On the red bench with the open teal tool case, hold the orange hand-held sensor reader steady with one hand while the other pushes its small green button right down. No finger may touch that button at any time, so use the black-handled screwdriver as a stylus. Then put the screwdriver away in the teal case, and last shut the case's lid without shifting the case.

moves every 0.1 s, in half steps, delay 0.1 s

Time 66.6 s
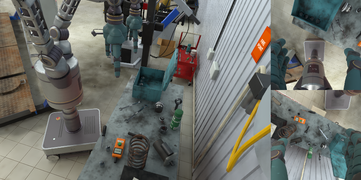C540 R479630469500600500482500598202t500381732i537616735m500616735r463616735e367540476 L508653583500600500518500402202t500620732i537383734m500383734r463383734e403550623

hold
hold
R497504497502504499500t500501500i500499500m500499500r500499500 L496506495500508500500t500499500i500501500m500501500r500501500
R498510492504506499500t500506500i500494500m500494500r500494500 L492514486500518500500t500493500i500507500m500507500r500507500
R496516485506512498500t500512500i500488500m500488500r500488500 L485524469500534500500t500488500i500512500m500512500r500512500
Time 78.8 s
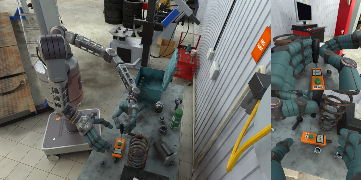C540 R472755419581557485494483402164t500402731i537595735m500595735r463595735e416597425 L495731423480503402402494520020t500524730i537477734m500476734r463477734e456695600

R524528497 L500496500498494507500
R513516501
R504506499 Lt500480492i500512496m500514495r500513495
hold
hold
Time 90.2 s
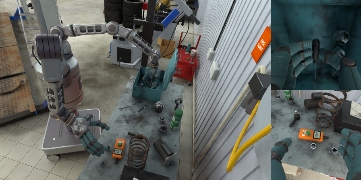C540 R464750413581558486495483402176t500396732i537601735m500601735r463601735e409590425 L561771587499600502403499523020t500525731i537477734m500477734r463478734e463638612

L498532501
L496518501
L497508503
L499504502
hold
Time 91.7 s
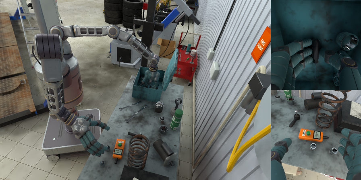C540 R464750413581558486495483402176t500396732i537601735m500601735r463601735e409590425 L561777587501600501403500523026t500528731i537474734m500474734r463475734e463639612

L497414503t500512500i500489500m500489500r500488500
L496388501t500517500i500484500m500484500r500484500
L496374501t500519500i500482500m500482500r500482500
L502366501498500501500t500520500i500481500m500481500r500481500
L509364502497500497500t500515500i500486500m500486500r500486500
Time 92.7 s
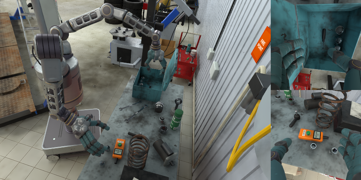C540 R464750413581557486495483402176t500396732i537601735m500601735r463601735e409590425 L570715587518598497404518523086t500558731i537445734m500444734r463444734e450597619

L534372501494500479500
L536372502494500479500
L536372502494500479500
L536376502494500479500
L540382501493500477500
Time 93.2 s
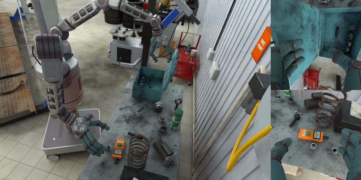C540 R464750413581557486495483402176t500396732i537601735m500601735r463601735e409590425 L580682587537593492410538522087t500559732i537444735m500444734r463444734e441584622

L551404496494500479500
L564430490495500483500
L577466484497500488500
L584494482497500490500
L576524482
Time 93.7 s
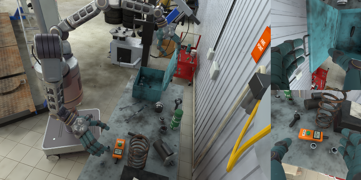C540 R464750413581558486495483402176t500396732i537601735m500601735r463601735e409590425 L598667583547587488415549520087t500559732i537444735m500444734r463444734e447593617

L561540487
L537552491
L518556497501498498500
L501558502502498499500
L490556503502500501500
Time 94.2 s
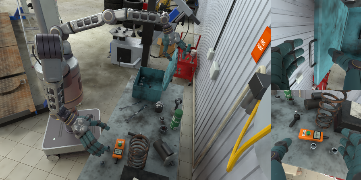C540 R464750413581558486495483402176t500396732i537601735m500601735r463601735e409590425 L608680581547588488415548520087t500559732i537444735m500444734r463444734e456611610

L488544503502500501500
L490526503501500502500
L492510502
hold
hold
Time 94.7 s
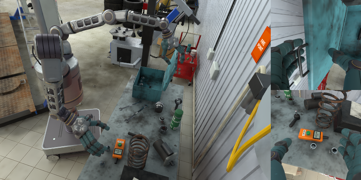C540 R464750413581558486495483402176t500396732i537601735m500601735r463601735e409590425 L607687581546588489414547520087t500559732i537444735m500444734r463444734e456611611

hold
hold
hold
L493498504
hold
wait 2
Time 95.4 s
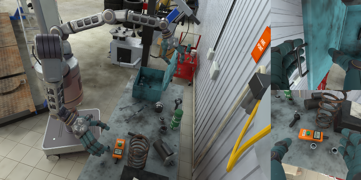C540 R464750413581558486495483402176t500396732i537601735m500601735r463601735e409590425 L606687582546588489414547520087t500559732i537444735m500444734r463444734e456611612

hold
L481490506t500494500i500506500m500505501r500505501
L465486508t500489500i500512500m500511501r500511501
L448478513499500496500t500488500i500513500m500512500r500512500
L433476513t500488500i500511500m500511500r500512500e455416546
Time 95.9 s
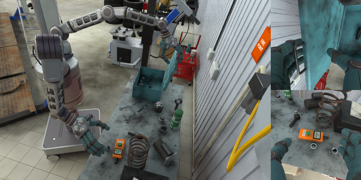C540 R464750413581558486495483402176t500396732i537601735m500601735r463601735e409590425 L601686583547588489415548520069t500551732i537453735m500453735r463453735e450599617

L426478517499500496500t500493499i500503499m500503499r500504499e449420548
L416484520t500488496i500505498m500505498r500506498e444424543
L407492523498502499500t500484495i500507498m500507498r500507498e438424539
L396498523498502499500t500488496i500505498m500505498r500505498e434424538
L389508526498500499500t500490498i500508499m500508499r500508499
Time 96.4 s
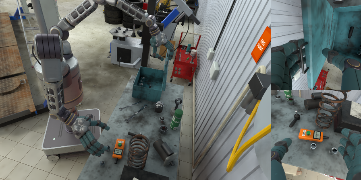C540 R464750413581558486495483402176t500396732i537601735m500601735r463601735e409590425 L579683588552584488418554520042t500533728i537463733m500462733r463462733e431573629

L389518526498500499500t500510504i500497502m500498502r500498502
L393528527500502500500i500496502
L397538525500502500500
L403546524500500500500r500498500
L407556523500500500500t500502500
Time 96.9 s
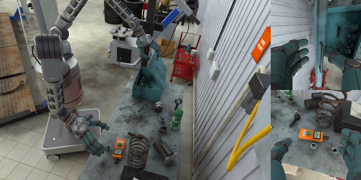C540 R464750413581558486495483402176t500396732i537601735m500601735r463601735e409590425 L552691594557581486421559519054t500543732i537461734m500461735r463461735e413558633

L410562520500500500500
L416572520500500500500
L422578518500500500500t500499500
L432582515500500500500t500498500
L439584513500500500500
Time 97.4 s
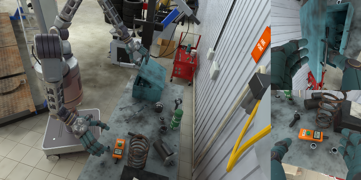C540 R464750413581558486495483402176t500396732i537601735m500601735r463601735e409590425 L531711599561578485424562518056t500545732i537461734m500461735r463460735e411554622

L449582512501498498500t500497499
L460578512500498492500
L471566506499500488500t500497499
L479556506499500488500
L485540506499498490500t500497500
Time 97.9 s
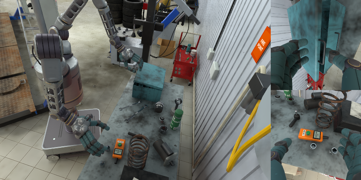C540 R464750413581558486495483402176t500396732i537601735m500601735r463601735e409590425 L523730601568572483430570517054t500543732i537460734m500461735r463460735e424564607

L488526503498498492500
L492514502499500496500
L497508503499500498500
L497504503
L496504501499500498500
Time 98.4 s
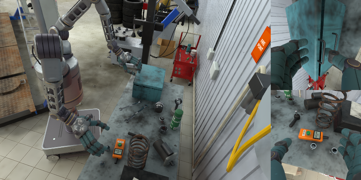C540 R464750413581558486495483402176t500396732i537601735m500601735r463601735e409590425 L522735601571568483433573516053t500542732i537460734m500461735r463460735e429569604

L496504501e510514485
L496506501499500498500e510514485
L496504501499500498500
L496504501499500498500t500499499
L496504501499500498500
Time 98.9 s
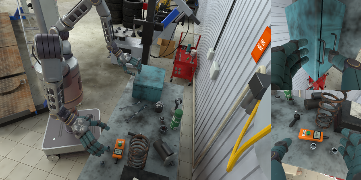C540 R464750413581558486495483402176t500396732i537601735m500601735r463601735e409590425 L522737601572567483435574515053t500542732i537460734m500461735r463460735e431572602

L494504502499500498500
L487502504499500498500
L475498507
L463486510500500500500t500501500
L456470513501500504500
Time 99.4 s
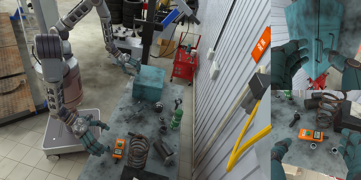C540 R464750413581558486495483402176t500396732i537601735m500601735r463601735e409590425 L517738602573566483436575515053t500541731i537460734m500461735r463460735e431572602

L457446510503500510500
L465422508503500518500e407414533
L473406508504500522500e388406538
L479402506504500522500e384416554
L483416507505500517500
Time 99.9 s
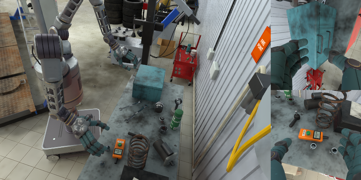C540 R464750413581557486495483402176t500396732i537601735m500601735r463601735e409590425 L508719604563576485426565517053t500542731i537460734m500461735r463460735e407552612

L490438507504500513500
L493464504
L497484503
hold
hold
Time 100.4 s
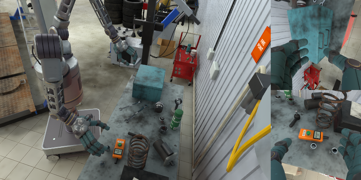C540 R464750413581558486495483402176t500396732i537601735m500601735r463601735e409590425 L507711605558580486422560518053t500542731i537460734m500461735r463460735e397546620

hold
hold
L499496502
L501496502
L500496500
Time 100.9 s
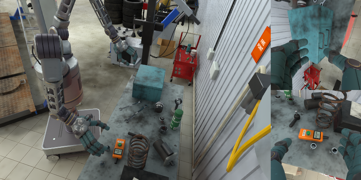C540 R464750413581558486495483402176t500396732i537601735m500601735r463601735e409590425 L507711605559580486422560518053t500542731i537460734m500461735r463460735e397546620

L498496501
hold
hold
hold
hold
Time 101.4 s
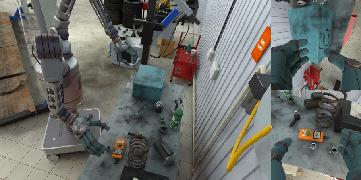C540 R464750413581558486495483402176t500396732i537601735m500601735r463601735e409590425 L507711605559580486422560518053t500542731i537460734m500461735r463460735e397546620

hold
hold
hold
hold
hold
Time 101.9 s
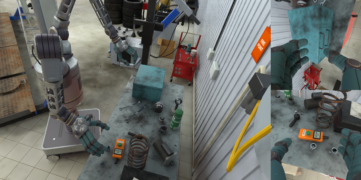C540 R464750413581558486495483402176t500396732i537601735m500601735r463601735e409590425 L507711605559580486422560518053t500542731i537460734m500461735r463460735e397546620

done
